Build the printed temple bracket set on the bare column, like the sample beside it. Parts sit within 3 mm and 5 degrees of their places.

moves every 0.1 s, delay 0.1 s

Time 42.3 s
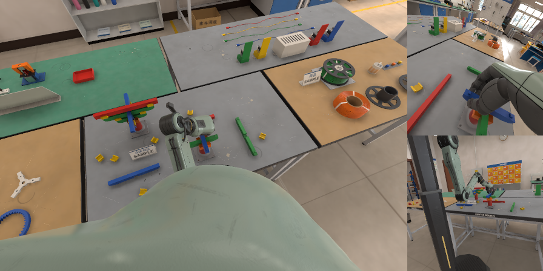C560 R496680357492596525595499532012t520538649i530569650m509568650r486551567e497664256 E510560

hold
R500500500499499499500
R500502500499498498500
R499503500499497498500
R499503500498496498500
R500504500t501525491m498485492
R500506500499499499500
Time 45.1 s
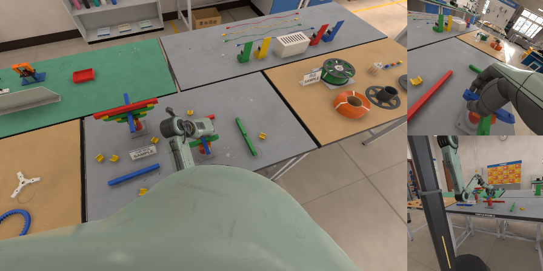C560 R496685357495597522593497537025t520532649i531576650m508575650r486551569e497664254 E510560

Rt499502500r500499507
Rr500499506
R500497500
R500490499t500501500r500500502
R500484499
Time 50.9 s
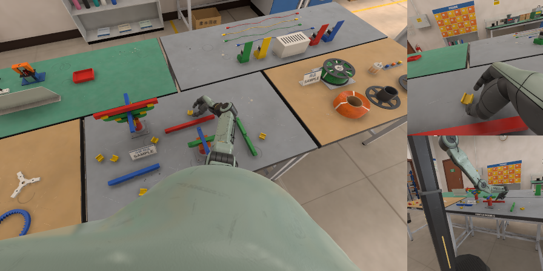C561 R486709410429571500501500600027t519525649i520588650m508553590r487548580e513647299 E510560

R489510500t500506500i500496500
R491508500t500506500
Rt500505500i500496500
Rt499504500i500496500
R500501500t499504500i500496500
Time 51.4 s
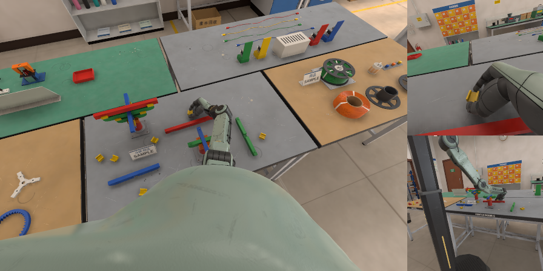C560 R480714410429571500501500600019t520531649i520584650m508553590r487548580e511646300 E510560

Rt499504500i500495500
Rt499505500i501495500
Rt499505500i501495500
Rt499503499i500497499r500500499
Rt499507498i500494498m500500497r500500497
Rt499510497i501490497m500499496r500500496
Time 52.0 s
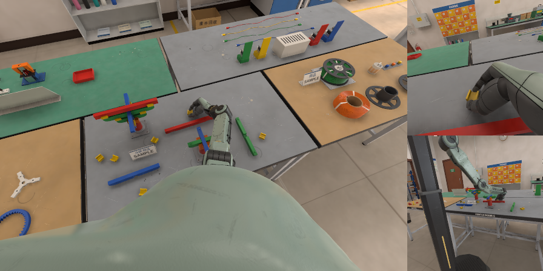C560 R480714410429571500501500600013t521534649i521579650m508553590r487548580e511646300 E510560

R500501500i501491498
Rt499511497i501491498m500500496r500500496
Rm500500496
R501500500i501490498m500500496r500500497
R506495500m500500496r500501497
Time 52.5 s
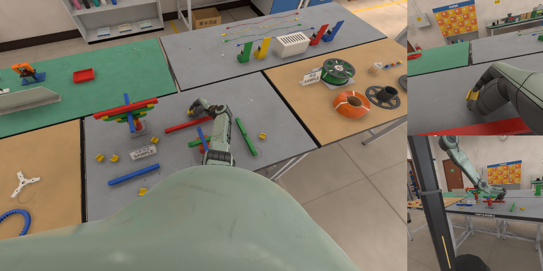C560 R480714410429571500501500600012t521535649i520579650m508552584r487549575e511646300 E510560

R512489500t500508498i501491498m500500496r500501497
R517483500t501505499i501494499m500500496r500501497
R518479498t501504499i501495499m500501498r500501498
R515476490500498500500m500501500r500501500
R510474480500495501500m500501502
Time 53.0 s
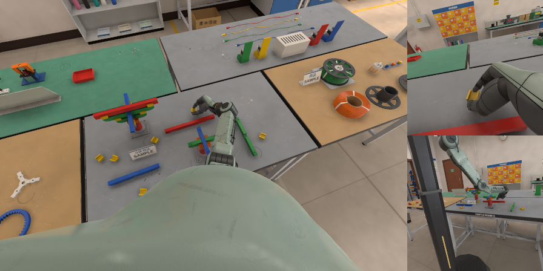C560 R487707409430571501501500600012t520535649i520579650m508552578r487550570e513647297 E510560

R507472472500493501500t501506499i501494499
R505470466500492500500t501507498i501493498m499500500
R504469463500491500500t501508498i501492498m500500498r499501498
R504469462499491501500t501509498i501491498m500501497
R503470462499491501500t502510498i501490498
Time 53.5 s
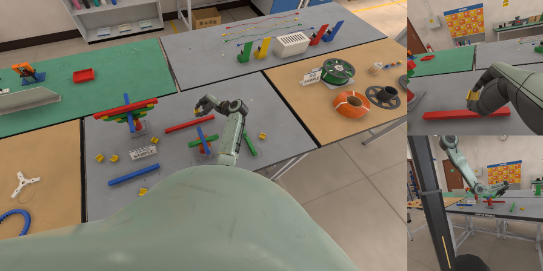C560 R492691393430572493490499599013t520534648i521579650m508553579r487551570e514655285 E510560

R504471462499490501500r500500499
R504475462499490501500m500500499
R504480462499491501500t501510498i501490497
R503489466499491501500
R502497472499492501500
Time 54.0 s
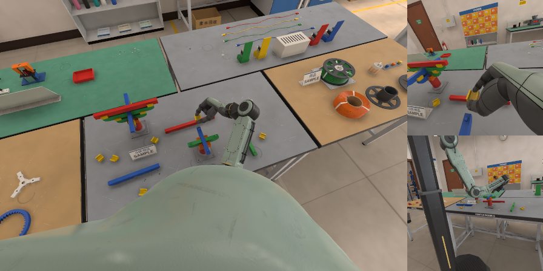C560 R494677371432571482475500597013t521535649i520579650m508554576r486551568e514659275 E510560

R502501481499495501500
R501504489499496501500
R500503494t501509498i501493498
Rt500506499i500496499
Rt500505499i500497499m500499502r500499501
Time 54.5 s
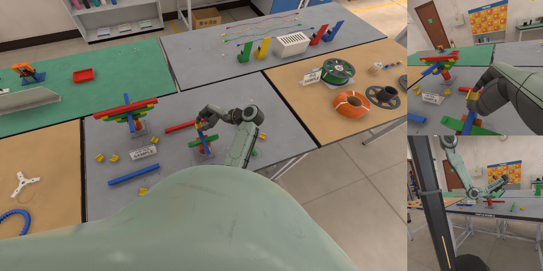C560 R495677361433571476466500594013t521534649i520578650m508554576r486551568e514660271 E510560

R500500500i500496499m500499503r500499502
Rm500499504r500499503
hold
hold
R500503500500500499500
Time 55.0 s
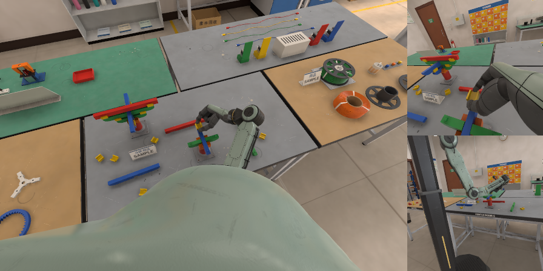C560 R495677361433570475466500594013t521534649i520579650m508553580r486550571e514660271 E510560

R500506500
R500506499499500499500
R500505499
R500505500
R500504500
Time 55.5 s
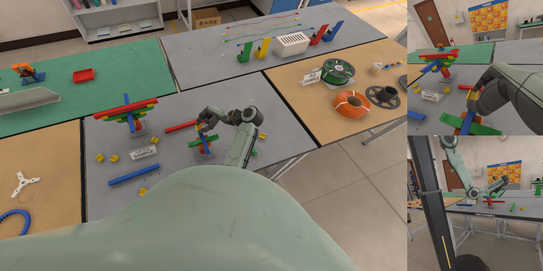C560 R495680361434571475466502594013t521534649i520579650m508553580r486550571e514660271 E510560

R500502500
R500501500
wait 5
Rt500502500i500498500
Rt501500500i500499500
Rt500499500i500501500
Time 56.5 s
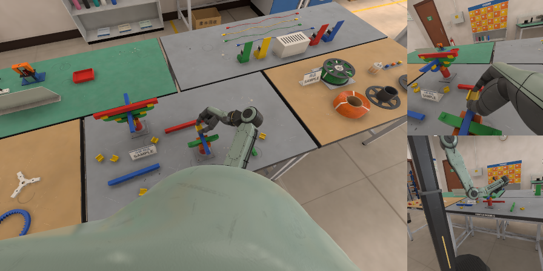C560 R495681361434571475466502594013t521534649i520580650m508553580r486550571e514660271 E510560

hold
Rt500499500i500501500
Rt500499500i500501500
Rt500495500i500505500
Rt499491500i499508500m500500503r500499504
Rt499491500i499508500m500501505r500499506
Ri499504500m500500507r500499506
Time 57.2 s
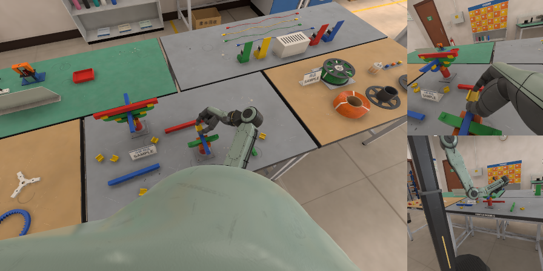C560 R495681361434571475466502594022t520528649i520585650m508553581r486550572e514660271 E510560

Ri500501500m500499506r500499505
hold
Rm500500502
hold
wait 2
R503493502
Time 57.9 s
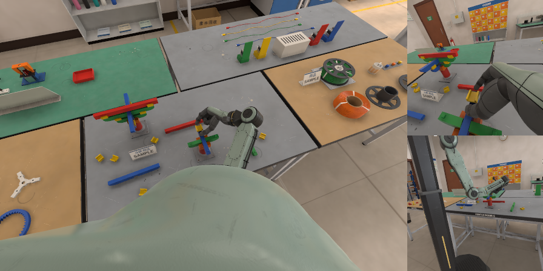C560 R495681361434571475466502594029t520523649i520590650m508552589r486548579e514660271 E510560

R505484503t500501500i500499500
R497480504501496499500
R485482504502492498500
R470493504503488498500i500499500
R459505504503484497500
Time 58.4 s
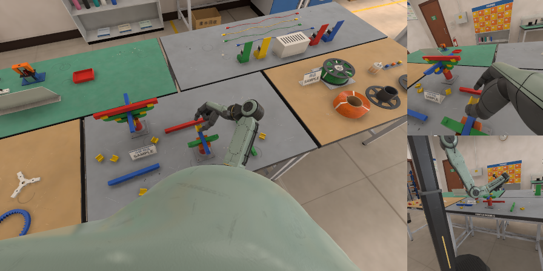C560 R493673363437573472460501592028t520523649i520589650m508552589r486548579e515658275 E510560

R455517504503483497500
R455524504503484497500
R456528503504484497500
R457530503504484497500
R457531503504484497500
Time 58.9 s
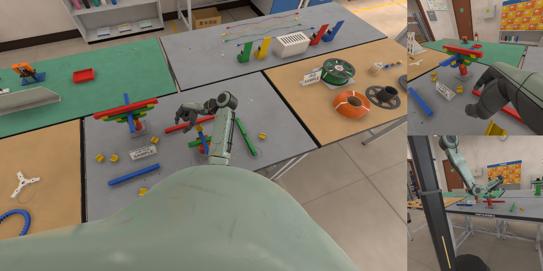C561 R470683364453578459434499575028t520523649i520588650m508552589r486548579e508656284 E510560

R457530503504484497500
R458529503504485497500
R460527503504486497500
R466523502503488498500
R472519502503490498500
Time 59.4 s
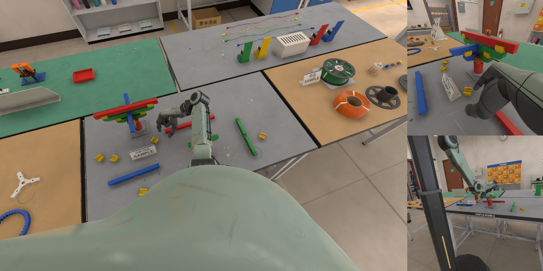C561 R447700365471583452414500551028t520523649i520588650m508552589r486548579e498649295 E510560

R481513501503493499500
R489508500502496499500
R495504500
R498501501
R499500501
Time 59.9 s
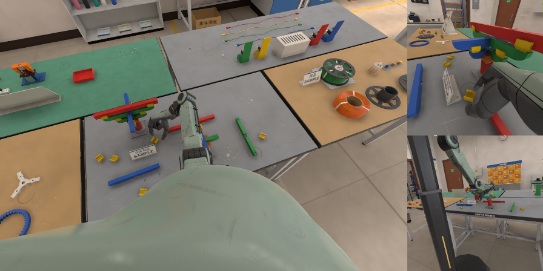C561 R438706366479585451408501540028t520523649i520588650m508552589r486548579e492645302 E510560

hold
R500500500
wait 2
R497504498
R493509496500499500500
R491512495
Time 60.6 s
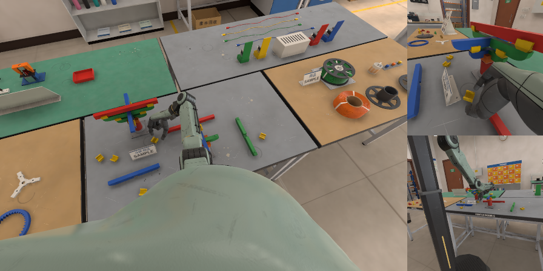C560 R437707365479585452408500540028t520523649i520588650m508552589r486548579e492645302 E510560

R491512496500500501500t500502500i500498500
R493510496t500506500i500495500
R495507497i500495500
R497504498t500505500i501495500
Rt500505500i501494500
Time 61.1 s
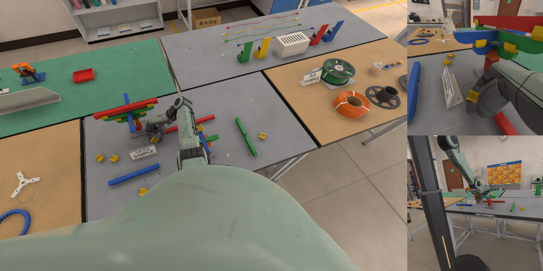C560 R433713363479585451408500539022t520528649i520585650m508552589r486548579e490644302 E510560

Rt500505500
Rt500505500i500495500
Rt499505500i500495500
Rt500503499i500496499
Rt500507498i501493498m500500498r500500498
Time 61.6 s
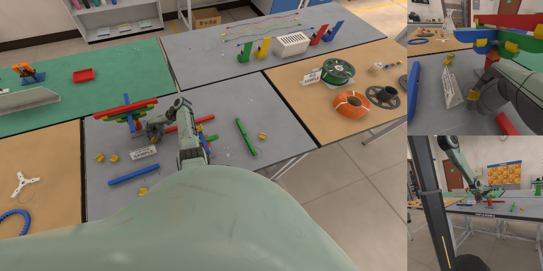C560 R432713363479585451408500539014t520533650i520579651m508552589r486548579e490645302 E510560

Rt501510497i502490497m500500496r501500496
hold
Rt501511497i501489497m500500496r500500496
Rm500500496r500500497
Rm500500496r500500497
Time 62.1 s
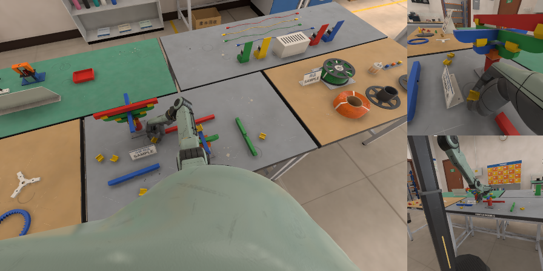C560 R433713363479585451408500539012t520534649i521578650m508553584r487548574e490645302 E510560

R501499501m500500496r500501497
R505493503
R509485504m500500496r500501497
R515479503500502500500
R520475501500504500500m500501497r500501497
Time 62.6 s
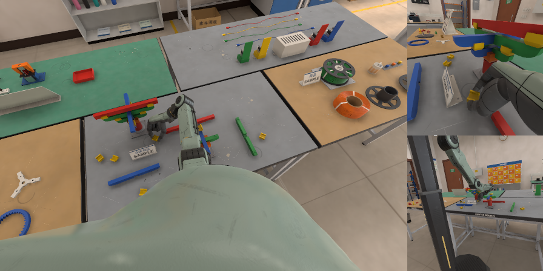C561 R435709364478585452408499540012t520534649i520578650m509553578r487549570e491645301 E510560

R525472498499506500500
R529471496499508500500
R534471494500510500500r500502499
R538469492500511500500
R540469492499512500500
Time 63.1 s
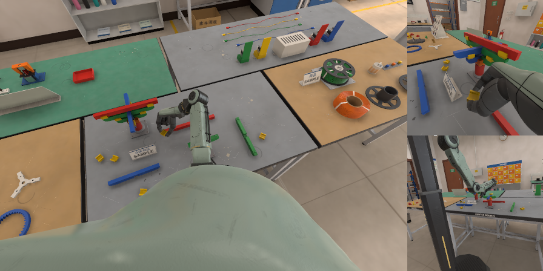C561 R451693363471585457416499554013t520534649i520578650m509554576r487551567e499652291 E510560

R541470492499513500500
R542471492499513500500
R542471492499512500500
R543472491499512500500
R545474491499513500500
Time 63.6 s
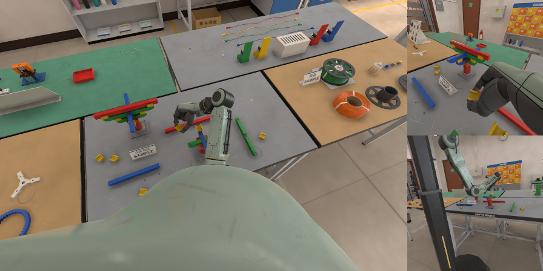C560 R474676359461585465432499573013t520534649i520578650m509554576r487552567e507657280 E510560

R547480491499514500500
R549489491499515500500
R549499491499515500500
R547509491499514500500
R540514492499512500500
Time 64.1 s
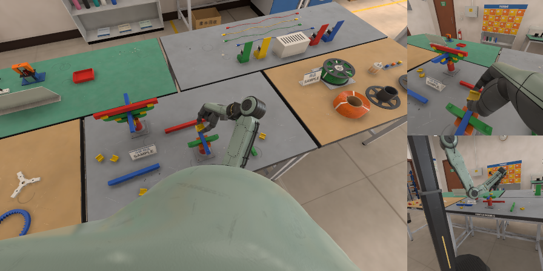C560 R500669354453585477455499589013t520534649i520578650m509554576r487552567e514660272 E510560

R532515493499510499500
R524513495500507499500
R515509497500505499500
R508505499
R504502500500501500500
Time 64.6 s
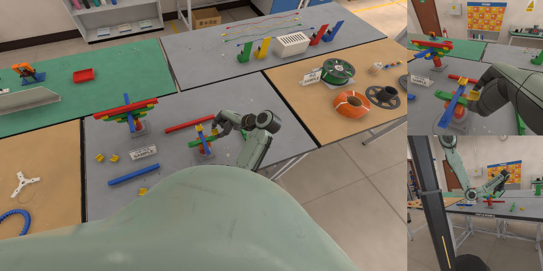C560 R514676352450585484470500595013t520534649i520578650m509554576r487552567e515661265 E510560

R502501500
hold
hold
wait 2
R500503500
R500505499
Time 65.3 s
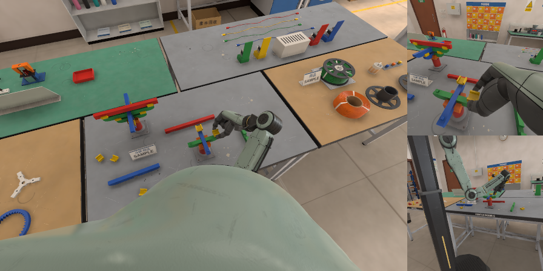C560 R515676352450585485470500595013t520534649i520578650m509554576r487552567e516661264 E510560

R499506499
R500506500
R500505500500499500500
R500504500
hold
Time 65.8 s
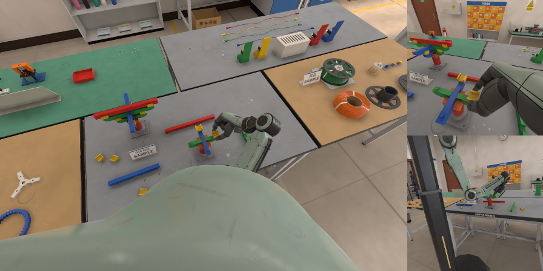C560 R515679352450585484469500595013t520534649i520578650m509554576r487552567e515662264 E510560

R500501500
hold
hold
hold
hold
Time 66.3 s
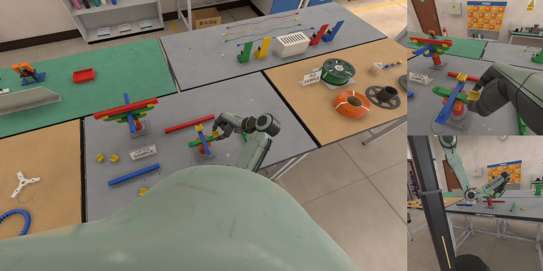C560 R515680352450585484469500595013t520534649i520578650m509554576r487552567e515662264 E510560

hold
Rt501505499i501495499
Rt500499500i500499500
Ri500501500
hold
Rt500499500i500501500
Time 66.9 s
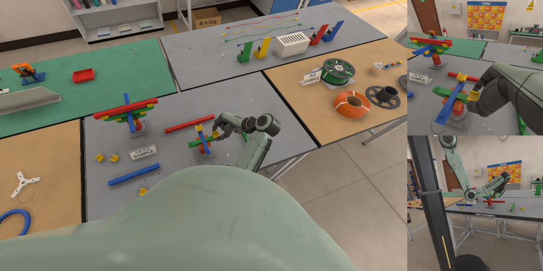C560 R515680352450585484469500595015t520532649i520578650m509554576r487552567e515662264 E510560

Ri500501500
Rt500495500i499505500m500500501r500500501
Rt500494500i499507500m500499506r500498505
Rm500500507r500498506
Rm499500507r500499506
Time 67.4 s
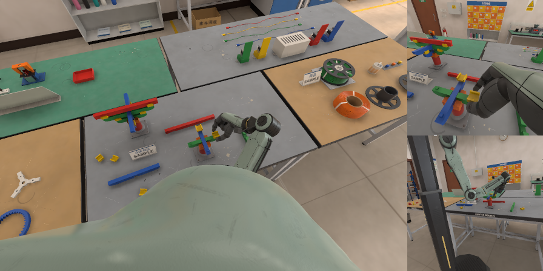C560 R515680352450585484469500595020t519529649i520582650m509554577r487552568e515662264 E510560

Rm499500507r500499506
Rm500498505r500499506
Rm500499504r500498505
hold
Rm500501502
